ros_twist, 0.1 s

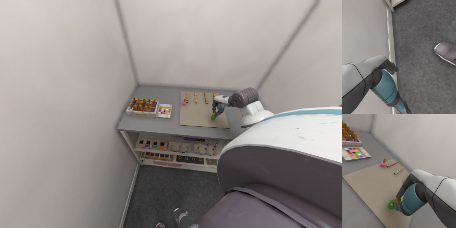R 390 -575 965, 0 -1 -100, 94 -35 0, 1, tips 21 41 153, 25 71 155, 9 54 85. L 78 366 272, -48 25 -84, -85 9 51, 119, tips 22 14 152, 30 -130 154, 6 -130 154. Base. Head -32 49. Camera 103 -41 1540, 56 -35 -75, -52 -85 0

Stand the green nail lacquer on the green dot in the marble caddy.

right_twist: {linear: {x: 0.171, y: 0.160, z: 0.044}, angular: {x: -0.02, y: 0.01, z: 0.31}}
right_gripper: {position: 0.000}
right_thumb: {thumb_x: 0.000, thumb_y: 0.000, thumb_z: 0.000}
right_index: {index_x: 0.000, index_y: 0.000, index_z: 0.000}
right_middle: {middle_x: 0.000, middle_y: 0.000, middle_z: 0.000}
left_twist: {linear: {x: 0.000, y: 0.000, z: 0.000}, angular: {x: 0.00, y: 0.00, z: 0.00}}
left_gripper: {position: 0.119}
left_thumb: {thumb_x: 0.000, thumb_y: 0.000, thumb_z: 0.000}
left_index: {index_x: 0.000, index_y: 0.000, index_z: 0.000}
left_middle: {middle_x: 0.000, middle_y: 0.000, middle_z: 0.000}
cmd_vel: {linear: {x: 0.000, y: 0.000}, angular: {z: 0.00}}
head: {pan: 0.00, tilt: 0.00}
